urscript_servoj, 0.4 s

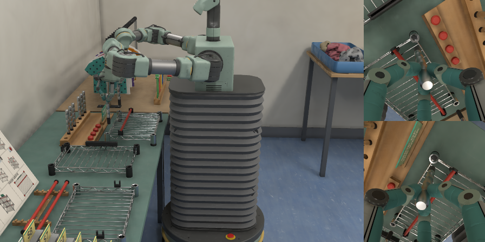R joints 96 40 -87 108 -129 112 32, 511 -186 226, 16 0 -99, -99 1 -16, 10, tips 0 -13 145, 11 6 145, -11 6 145. L joints 98 29 -90 105 -127 108 42, 511 101 225, 17 0 -99, 99 -1 17, 10, tips 0 13 145, 12 -7 145, -11 -6 145. Torso joints 277. Base. Camera 82 2046 850, 4 -94 -35, -100 -4 0
servoj([1.6682, 0.7059, -1.5121, 1.8863, -2.2543, 1.9532, 0.5501]) # right
rq_move(238) # right
set_thumb([0.000, -0.013, 0.145]) # right
set_index([0.011, 0.006, 0.145]) # right
set_middle([-0.011, 0.006, 0.145]) # right
servoj([1.7111, 0.5003, -1.5754, 1.8360, -2.2114, 1.8892, 0.7254]) # left
rq_move(238) # left
set_thumb([0.000, 0.013, 0.145]) # left
set_index([0.012, -0.007, 0.145]) # left
set_middle([-0.011, -0.006, 0.145]) # left
set_torso([0.277])
set_base([0.000, 0.000, 0.0000])

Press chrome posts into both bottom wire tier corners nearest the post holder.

servoj([1.6157, 0.7448, -1.5152, 1.8960, -2.2783, 1.8971, 0.5497]) # right
set_thumb([0.000, 0.007, 0.133]) # right
set_index([-0.013, -0.008, 0.127]) # right
set_middle([0.013, -0.008, 0.127]) # right
servoj([1.6656, 0.5348, -1.5898, 1.8598, -2.2587, 1.8491, 0.7363]) # left
rq_move(237) # left
set_thumb([0.000, -0.008, 0.133]) # left
set_index([-0.013, 0.009, 0.126]) # left
set_middle([0.014, 0.007, 0.127]) # left
set_torso([0.276])
